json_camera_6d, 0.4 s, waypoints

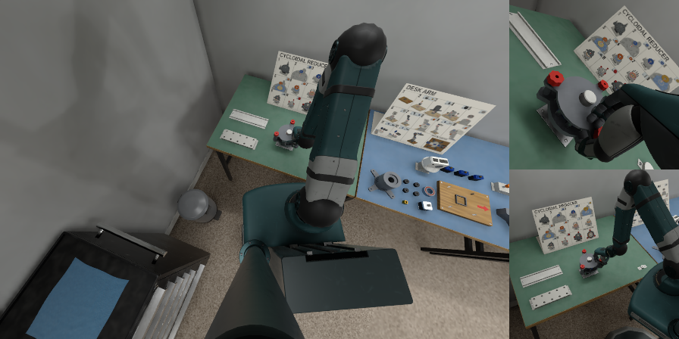R 212 -152 918, 0 36 93, 15 -92 36, 31, tips 17 24 125, 21 69 125, 4 70 125. Base. Camera 926, 0 -36 -93
{"arm": {"position": [0.212, -0.152, 0.918], "rotation": [-0.988, -0.141, 0.057, 0.152, -0.921, 0.359], "gripper": 0.031, "thumb": [0.017, 0.024, 0.125], "index": [0.021, 0.069, 0.125], "middle": [0.004, 0.070, 0.125]}, "base": [0.000, 0.000, 0.000]}

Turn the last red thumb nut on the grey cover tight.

{"arm": {"position": [0.250, -0.143, 0.914], "rotation": [-0.969, -0.232, 0.089, 0.248, -0.903, 0.350], "gripper": 0.030, "thumb": [0.016, 0.024, 0.124], "index": [0.021, 0.069, 0.126], "middle": [0.005, 0.067, 0.124]}, "base": [0.000, 0.000, 0.002]}
